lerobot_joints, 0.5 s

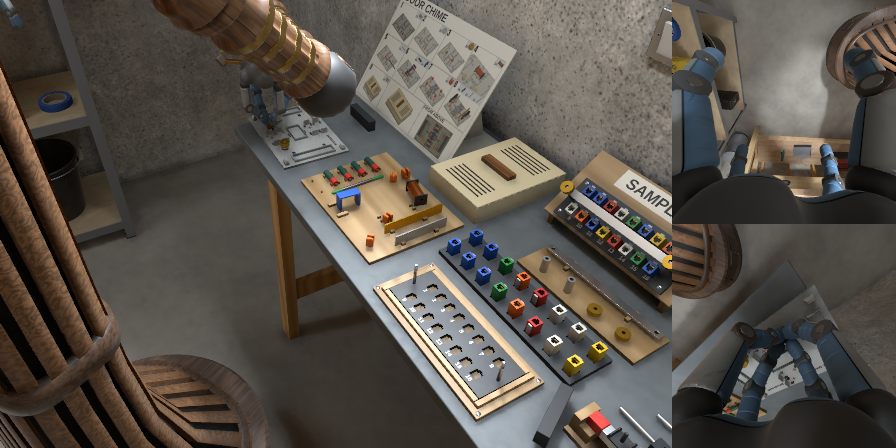R joints 12 43 -74 80 42 -93 80, 632 75 39, -1 0 -100, 93 -36 -1, 6, tips 0 -11 176, 15 -5 176, 3 14 176, -13 2 176. L joints 3 75 94 125 -75 -96 -15, 292 654 277, 0 0 -100, 39 -92 0, 195, tips 0 110 179, 110 0 179, 0 -110 179, -110 0 179. Torso joints 533. Base. Camera -300 -779 788, 61 43 -66, 57 -82 0
{"right_j1.pos": 12.1, "right_j2.pos": 43.4, "right_j3.pos": -74.4, "right_j4.pos": 79.6, "right_j5.pos": 41.7, "right_j6.pos": -93.1, "right_j7.pos": 80.4, "right_grip.pos": 3, "right_thumb_x.pos": 0.0, "right_thumb_y.pos": -11.1, "right_thumb_z.pos": 175.6, "right_index_x.pos": 14.8, "right_index_y.pos": -5.0, "right_index_z.pos": 176.4, "right_middle_x.pos": 3.0, "right_middle_y.pos": 14.2, "right_middle_z.pos": 176.0, "right_ring_x.pos": -13.5, "right_ring_y.pos": 2.1, "right_ring_z.pos": 176.2, "left_j1.pos": 2.6, "left_j2.pos": 74.7, "left_j3.pos": 93.7, "left_j4.pos": 125.3, "left_j5.pos": -75.2, "left_j6.pos": -95.7, "left_j7.pos": -14.9, "left_grip.pos": 100, "left_thumb_x.pos": 0.0, "left_thumb_y.pos": 109.8, "left_thumb_z.pos": 178.8, "left_index_x.pos": 109.8, "left_index_y.pos": 0.0, "left_index_z.pos": 178.8, "left_middle_x.pos": 0.0, "left_middle_y.pos": -109.8, "left_middle_z.pos": 178.8, "left_ring_x.pos": -109.8, "left_ring_y.pos": 0.0, "left_ring_z.pos": 178.8, "t1.pos": 532.7, "forward.pos": 0.0, "left.pos": 0.0, "turn_left.pos": 0.0}

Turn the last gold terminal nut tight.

{"right_j1.pos": 10.5, "right_j2.pos": 39.9, "right_j3.pos": -69.0, "right_j4.pos": 78.9, "right_j5.pos": 37.1, "right_j6.pos": -94.4, "right_j7.pos": 99.7, "right_grip.pos": 0, "right_thumb_x.pos": 0.0, "right_thumb_y.pos": 5.5, "right_thumb_z.pos": 164.1, "right_index_x.pos": -14.4, "right_index_y.pos": 0.3, "right_index_z.pos": 156.0, "right_middle_x.pos": 0.0, "right_middle_y.pos": -13.1, "right_middle_z.pos": 156.5, "right_ring_x.pos": 14.7, "right_ring_y.pos": 0.1, "right_ring_z.pos": 155.2, "left_j1.pos": 2.6, "left_j2.pos": 74.7, "left_j3.pos": 93.7, "left_j4.pos": 125.2, "left_j5.pos": -75.3, "left_j6.pos": -95.7, "left_j7.pos": -14.8, "left_grip.pos": 100, "left_thumb_x.pos": 0.0, "left_thumb_y.pos": 109.8, "left_thumb_z.pos": 178.8, "left_index_x.pos": 109.9, "left_index_y.pos": 0.0, "left_index_z.pos": 178.8, "left_middle_x.pos": 0.0, "left_middle_y.pos": -109.9, "left_middle_z.pos": 178.8, "left_ring_x.pos": -109.9, "left_ring_y.pos": 0.0, "left_ring_z.pos": 178.8, "t1.pos": 532.1, "forward.pos": 0.0, "left.pos": 0.0, "turn_left.pos": 0.0}
